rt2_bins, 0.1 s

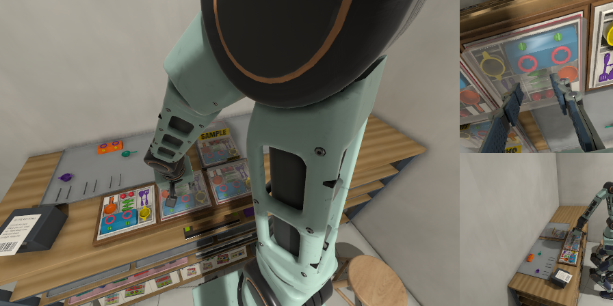R 400 145 69, 35 0 -94, 0 100 0, 49. Base. Camera -6 107 603, 67 -23 -70, -33 -94 0

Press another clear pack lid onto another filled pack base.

0 128 128 131 128 128 128 185 128 128 128
